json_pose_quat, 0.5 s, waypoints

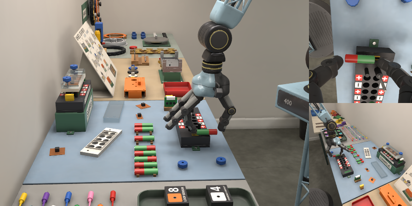R 457 -93 72, 2 -1 -100, 94 -33 3, 68, tips 0 -47 176, 30 122 159, 0 44 178, -30 123 159. Camera 1043 862 558, -37 -86 -35, -92 39 0
{"arm": {"position": [0.457, -0.093, 0.072], "rotation": [0.012, 0.815, 0.580, 0.007], "gripper": 0.068, "thumb": [0.000, -0.047, 0.176], "index": [0.030, 0.122, 0.159], "middle": [0.000, 0.044, 0.178], "ring": [-0.030, 0.123, 0.159]}}

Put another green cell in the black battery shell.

{"arm": {"position": [0.448, -0.090, 0.083], "rotation": [0.006, 0.615, 0.789, 0.009], "gripper": 0.031, "thumb": [0.000, -0.028, 0.176], "index": [0.030, 0.125, 0.157], "middle": [0.000, 0.024, 0.178], "ring": [-0.030, 0.125, 0.157]}}
